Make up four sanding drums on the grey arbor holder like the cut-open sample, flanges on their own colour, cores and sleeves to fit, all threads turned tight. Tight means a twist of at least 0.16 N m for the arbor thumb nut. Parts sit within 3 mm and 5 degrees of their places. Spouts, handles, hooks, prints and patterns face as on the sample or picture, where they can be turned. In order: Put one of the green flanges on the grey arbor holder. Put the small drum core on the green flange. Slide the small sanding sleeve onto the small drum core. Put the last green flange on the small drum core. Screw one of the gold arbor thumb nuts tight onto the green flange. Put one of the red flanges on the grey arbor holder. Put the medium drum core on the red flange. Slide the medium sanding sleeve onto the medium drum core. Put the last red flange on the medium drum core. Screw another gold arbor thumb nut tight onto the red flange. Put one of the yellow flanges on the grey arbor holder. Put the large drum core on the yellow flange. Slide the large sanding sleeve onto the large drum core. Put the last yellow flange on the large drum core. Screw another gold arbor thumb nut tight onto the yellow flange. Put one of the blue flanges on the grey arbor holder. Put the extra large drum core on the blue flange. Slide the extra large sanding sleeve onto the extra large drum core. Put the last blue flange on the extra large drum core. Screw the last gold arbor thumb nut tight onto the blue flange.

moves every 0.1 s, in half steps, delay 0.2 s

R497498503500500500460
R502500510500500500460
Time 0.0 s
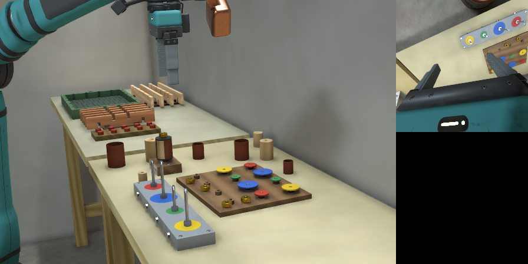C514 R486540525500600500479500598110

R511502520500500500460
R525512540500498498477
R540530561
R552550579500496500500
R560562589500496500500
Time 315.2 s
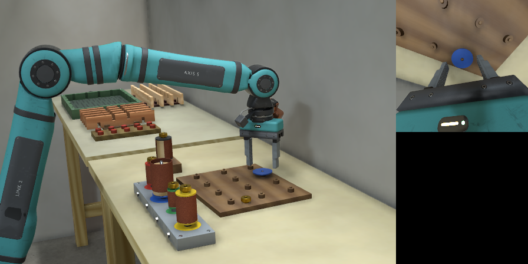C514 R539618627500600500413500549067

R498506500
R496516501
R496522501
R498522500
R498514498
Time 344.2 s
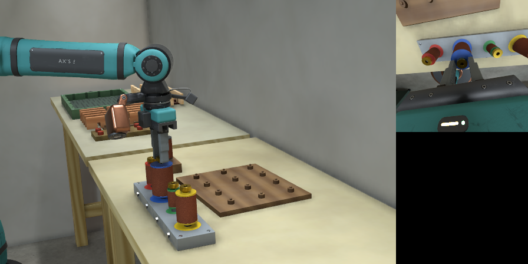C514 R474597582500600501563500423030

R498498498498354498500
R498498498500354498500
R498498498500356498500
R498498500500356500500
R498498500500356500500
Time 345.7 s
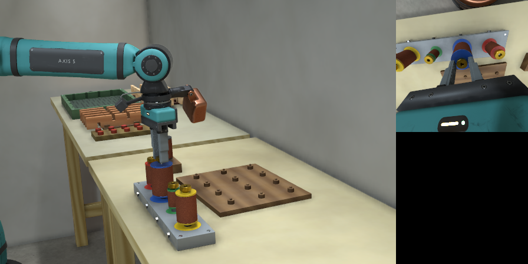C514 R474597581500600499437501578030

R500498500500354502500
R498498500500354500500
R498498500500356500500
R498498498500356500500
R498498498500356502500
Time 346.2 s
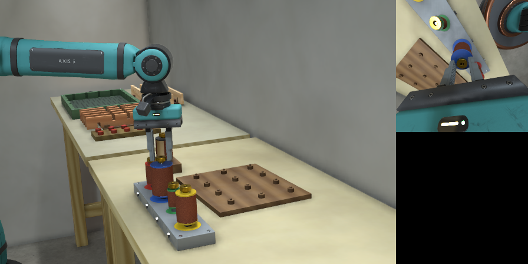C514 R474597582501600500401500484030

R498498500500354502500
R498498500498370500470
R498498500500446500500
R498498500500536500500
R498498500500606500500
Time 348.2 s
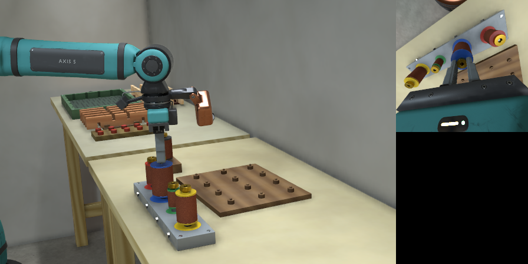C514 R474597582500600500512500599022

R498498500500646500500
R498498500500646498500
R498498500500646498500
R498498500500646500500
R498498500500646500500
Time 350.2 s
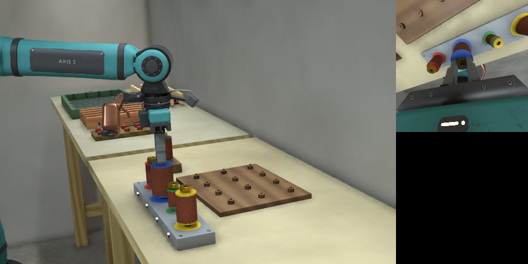C514 R474597582500600500530500404031

R498498500500356498500
R498498498498354500500
R498498498498354500500
R498498500500354500500
R498498500500356500500
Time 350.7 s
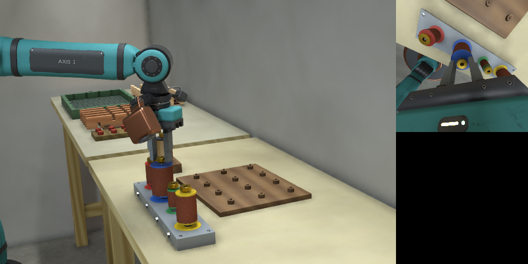C514 R474598582500600500597500475031

R498498500500356498500
R498498500500354498500
R498498500500354498500
R498498498500354500500
R498498498500356500500
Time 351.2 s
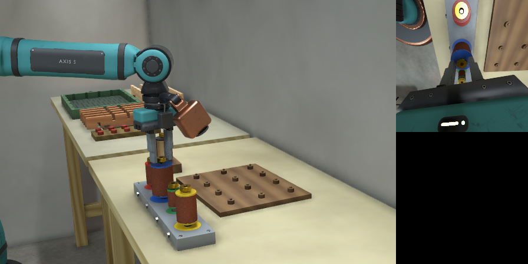C514 R474598582500600500570500571031

R498498498500356500500
R498498500500356500500
R498498500500354500500
R498498500500354500500
R498498500500354500500
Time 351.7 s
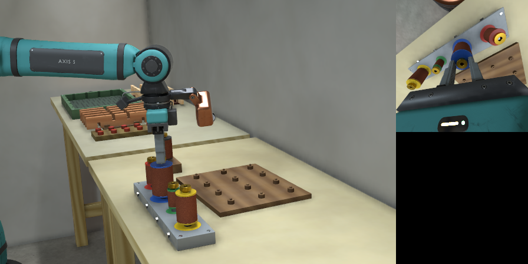C514 R474598582500600499474501597031

R498498498500354502500
R498498498500354502500
R498498500500356502500
R498498500500356500500
R498498500500356500500
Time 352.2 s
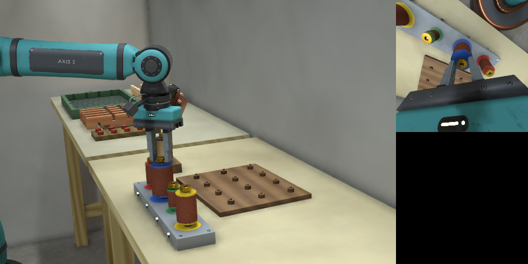C514 R474598581500600500403500526031

R498498500500354500500
R498498500500354500500
R498498500498354500500
R498496500498370500469
R498498500498448500500
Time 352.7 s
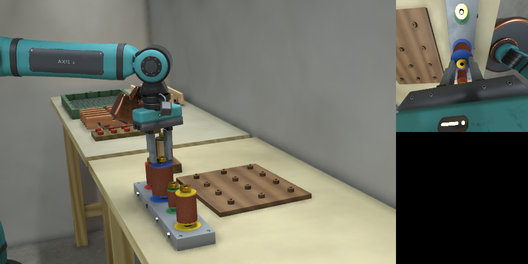C514 R474598582501600500429501430031

R498498500500538500500
R498498500500606500500
R498498500500636500500
R498498498500644500500
R498498498500646500500
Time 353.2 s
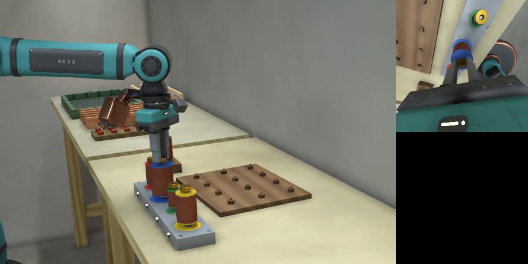C514 R474597582500600500432500427022

R498498498502646500500
R498498498502644500500
R498498498502644500500
R498498498502644500500
R498498498502646500500
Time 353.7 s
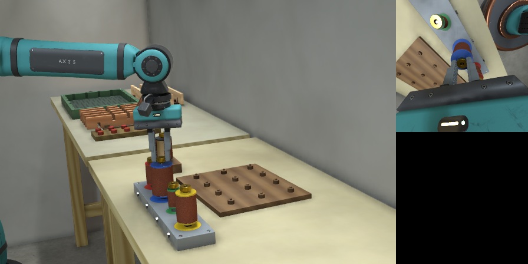C514 R474598582500600500402500522022

R498498498502646500500
R498498498502646500500
R498498498502646498500
R498498500502646498500
R498498500500646498500
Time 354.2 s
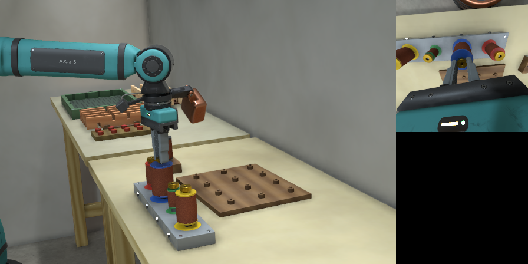C514 R474598582500600500470500595022

R496498501500646498500
R496498501500644498500
R498498500500644498500
R498498500500644498500
R498498500500646498500
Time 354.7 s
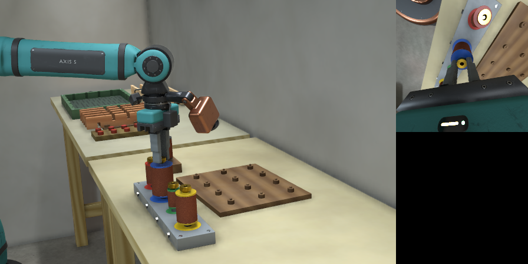C514 R474598581499600500568500574022

R498498500500646498500
R498498500500646498500
R498498500500646498500
R498498500500646498500
R498498500500646498500
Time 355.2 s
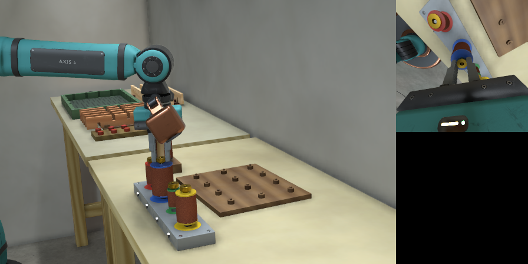C514 R474598581500600500598501479022

R498498500500644498500
R498498500498636500500
R498498500498598500500
R498498500498554500500
hold
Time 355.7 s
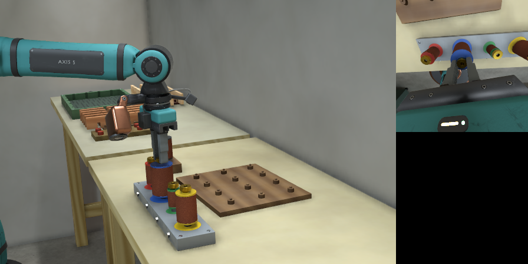C514 R474598581500600501533500406022

hold
hold
hold
R498498500498454500510
R498498500498408500509
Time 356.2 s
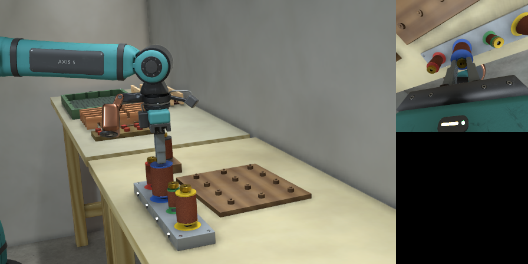C514 R474598581500600501519500402022

R498498500498370500500
R498498500500358500500
R498498500500356498500
R498498500500356498500
R498498498500356498500
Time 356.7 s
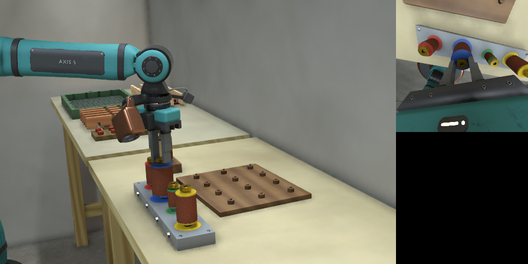C514 R474598582500600500584500446031

R498498498500354500500
R498498498500354500500
R498498500500354498500
R498498500500354498500
R498498500500354498500
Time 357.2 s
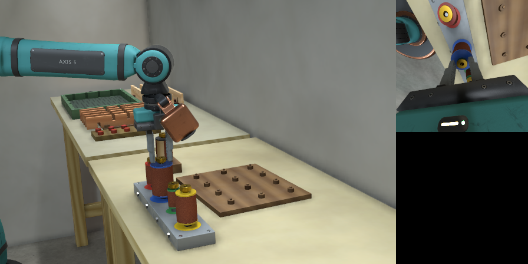C514 R474598581500600500589500546031

R498498500500356500500
R498498500500356500500
R498498500500356500500
R498498498500354500500
R498498498500354500500
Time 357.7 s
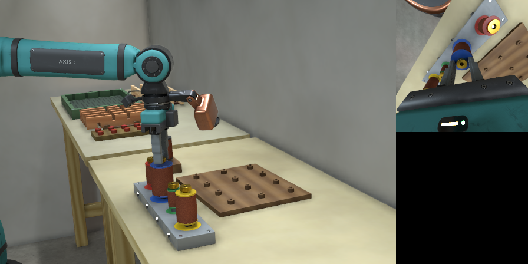C514 R474598582500600500505500600031

R498498498500354500500
R498498500500354500500
R498498500500356500500
R498498500500356500500
R498498500500356502500
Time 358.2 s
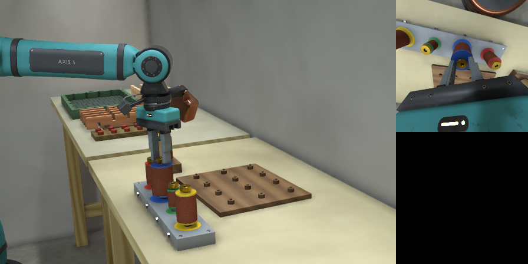C514 R474598582500600499416501554031

R498498500500354502500
R500498500500354502500
R500498498500354500500
R498498498500354500500
R498498500500354500500
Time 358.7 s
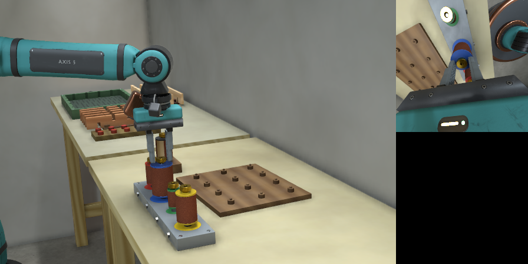C514 R474598582500600500411500455031

R498498500498370500469
R498498500498448500500
R498498500500538500500
R498498500500606500500
R498498500500636500500
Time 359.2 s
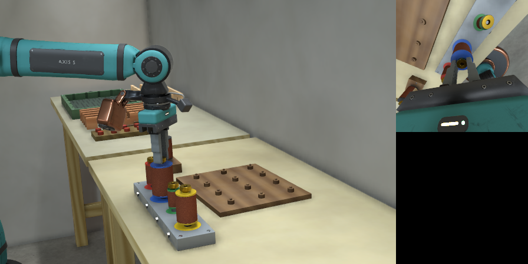C514 R474598581500600500454500411022

R498498500500644500500
R498498500500646500500
R498498500500646500500
R498498500500646500500
R498498500502646500500
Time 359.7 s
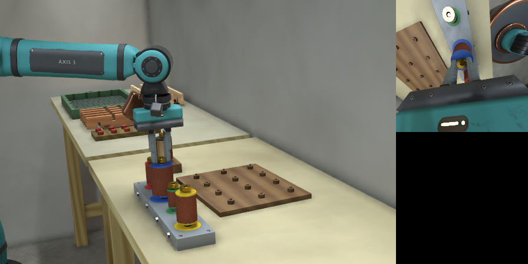C514 R474598581500600500400500491022

R498498500502644500500
R498498500502644500500
R498498500502644500500
R498498500502646500500
R498498500502646498500
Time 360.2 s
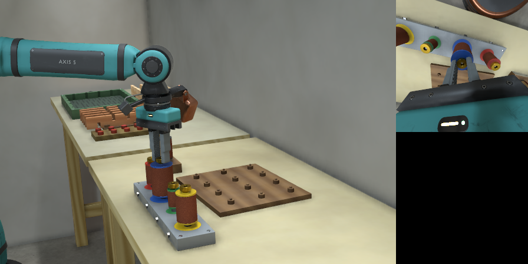C514 R474598581500600499442500581022

R498498500502646498500
R498498500502646498500
R498498500500646498500
R498498500500646498500
R498498500500644498500
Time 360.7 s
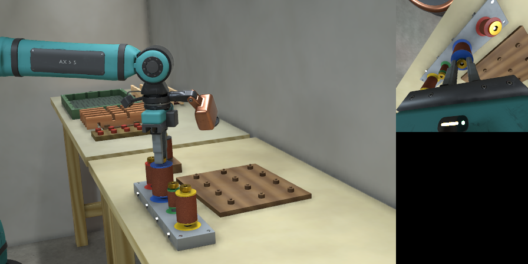C514 R474598582499600500542500591022

R498498500500644498500
R498498500500644498500
R498498500500646498500
R498498500500646498500
R498498500500646498500
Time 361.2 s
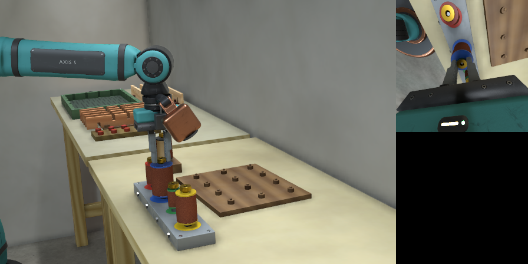C514 R474598582499600500600501510022

R498498500500646498500
R498498500500646498500
R498498500498646498500
R498498500498638500500
R498498500498598500500
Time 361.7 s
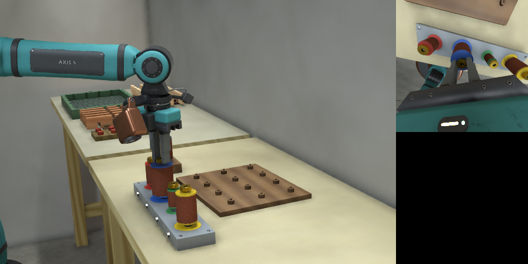C514 R474598582500600501558500419022

R498498500498554500500
hold
hold
hold
hold
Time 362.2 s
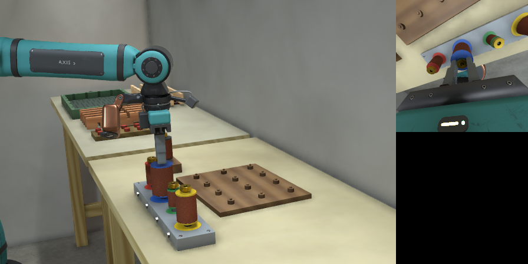C514 R474598582500600501518501402022

R498498500498454500510
R498498500498408500508
R498498500498372500500
R498498498498360500500
R498498498500358498500
R498498498500356498500
